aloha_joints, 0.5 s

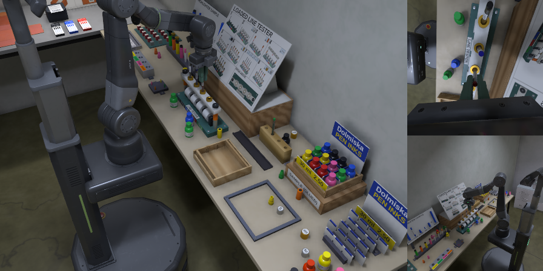R joints -19 16 96 1 68 -86, 442 68 205, -1 1 -100, 96 26 0, 8. Torso joints 404. Base. Camera -170 -1174 1088, 33 68 -65, 89 -45 -1
[-0.338, 0.276, 1.684, 0.015, 1.184, -1.507, 0.08, 0.404, 0.000, 0.000, 0.000]

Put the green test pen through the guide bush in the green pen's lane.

[-0.336, 0.274, 1.685, 0.015, 1.182, -1.509, 0.21, 0.404, 0.000, 0.000, 0.000]
